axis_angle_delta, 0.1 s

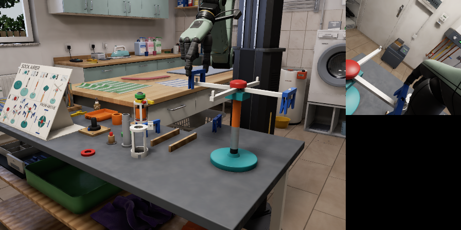R 385 284 288, 1 1 -100, 90 44 1, 54, tips 20 8 149, 19 108 150, 8 54 76, -13 51 67. Base. Camera 854 1073 402, -41 -86 -28, -90 43 0

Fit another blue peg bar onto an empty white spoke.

position: 0.1 0.0 -0.7; rotation: -0.64 0.77 0.00 0.7; gripper: 3.8; thumb: 0.0 1.3 -0.1; index: 0.0 -1.2 0.1; middle: 0.0 0.0 0.0; ring: 0.0 0.0 0.0
base: 0.0 0.0 0.0
